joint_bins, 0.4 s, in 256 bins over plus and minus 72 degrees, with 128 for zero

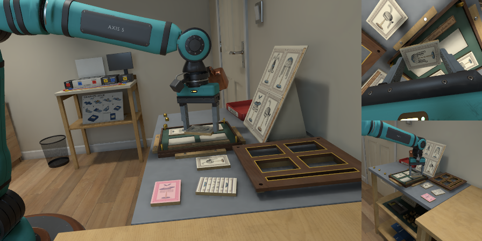R joints -8 10 98 0 72 -63, 741 95 67, 0 -1 -100, -95 32 0, 80. Camera 801 -584 293, -16 95 -28, 98 14 -11

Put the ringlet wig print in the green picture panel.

124 133 126 128 125 98 172
